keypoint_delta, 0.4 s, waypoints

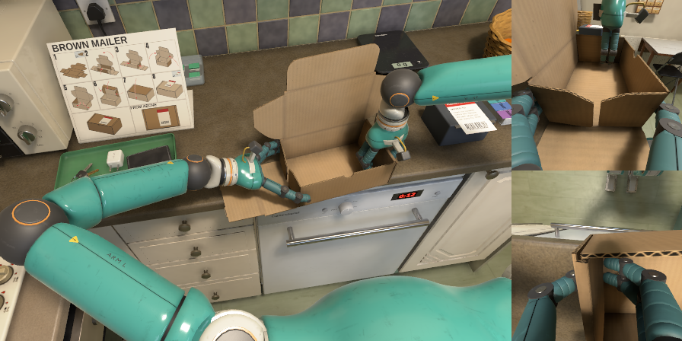R 265 653 519, 6 100 2, -96 6 -26, 14, tips 0 -14 142, 12 17 144, -12 15 144. L 56 626 488, 90 35 26, 28 0 -96, 126, tips 0 82 141, 12 -81 141, -12 -80 142. Base. Camera 1617, -4 79 62, 100 5 0

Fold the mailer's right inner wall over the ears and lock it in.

R492492501510497499519499500t500501500i500499501m500498500 L500501500501501501500501500t500488505i500510505m500512505 B500500500
